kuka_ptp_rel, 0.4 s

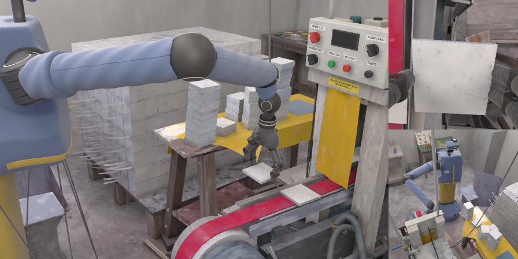R joints 109 42 -123 92 -67 16 30, 828 -336 910, -2 6 -100, -33 94 6, 94, tips 0 -60 177, 15 57 178, -15 57 178. Torso joints 682. Base. Camera 221 -1607 1655, 25 89 -39, 96 -27 -1

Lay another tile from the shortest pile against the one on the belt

PTP_REL {A1 1.00, A2 7.15, A3 -2.04, A4 -0.80, A5 -0.11, A6 1.17, A7 -4.89}
GRIP(79.4)
